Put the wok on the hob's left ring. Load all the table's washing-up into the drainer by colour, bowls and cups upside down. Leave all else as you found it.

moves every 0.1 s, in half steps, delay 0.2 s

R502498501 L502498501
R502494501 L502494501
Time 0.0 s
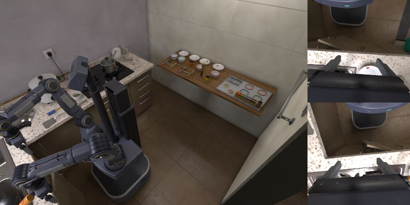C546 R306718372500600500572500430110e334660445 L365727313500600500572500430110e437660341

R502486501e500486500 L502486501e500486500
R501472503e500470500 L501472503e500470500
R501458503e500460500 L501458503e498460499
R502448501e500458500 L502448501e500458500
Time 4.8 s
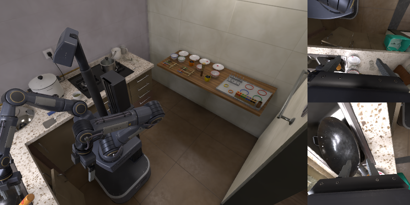C546 R309736312494592462588522541046e314646404 L419682323476594476572500430110e496649378

hold
hold
R501496503 L500498504
L502498505
L502498505
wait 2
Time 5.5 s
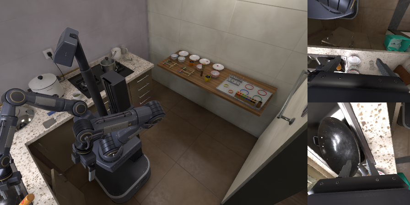C546 R309736312494592462589522541046e314646404 L419682324476594476572500430110e496649378

R497520497
R495544491
R492562482
R495568474
R497566475
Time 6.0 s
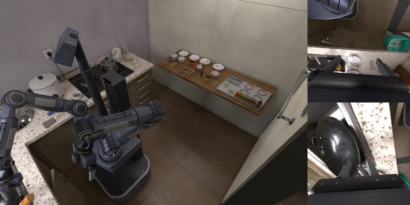C546 R309740311494592462589522541046e313648401 L419682324476594476572500430110e497649378

R497556477
R498542484
R499530491
R500514496
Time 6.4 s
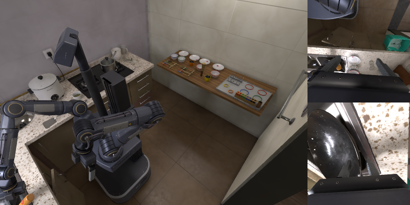C546 R307755305494592462589522541046e312656392 L419682324476594476572500430110e497649378

R501504498
hold
R499498502500500500460
R499498502500500500460 L499498502
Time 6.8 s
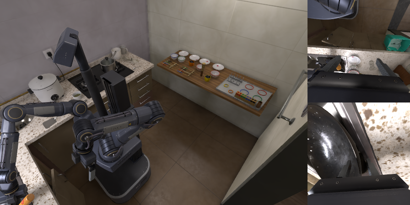C546 R307759303494592462589522541046e312659389 L419682324476594476572500430110e497649378

R501498503500500500460
hold
hold
hold
R499498502500500500460
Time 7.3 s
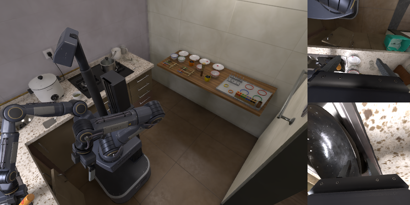C546 R307759303494592462589522541046e312659389 L419682324476594476572500430110e496649378

R499498502500500500471
hold
hold
hold
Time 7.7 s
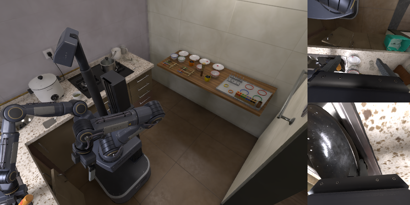C546 R307759304494593463589522540006e312659389 L419682324476594476572500430110e496649378

hold
hold
hold
hold
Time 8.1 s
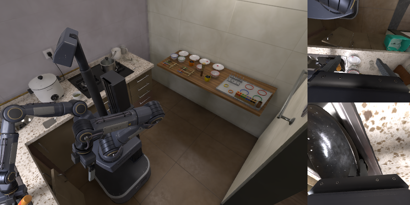C546 R307760304495593464589520540006e311660389 L419682324476594476572500430110e496649378

R507478499
R511462500
R511450500495498511500
R509444499492498518500
R501432498491496527500
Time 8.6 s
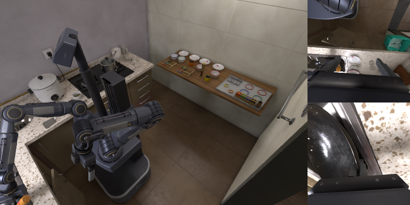C546 R307759304496594465590519540006e311660390 L419682324476594476572500430110e497649378

R498436499494496530500
R499440502497496533500
R501444507499496534500
R501440513496496535500
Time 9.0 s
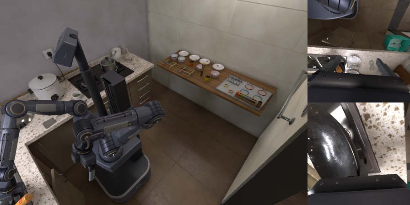C546 R309748305486593467586528542006e319652391 L419682324476594476572500430110e497649378

R504446521495496533500
R508452527497496529500
R511460531498496525500
R509466532496498524500
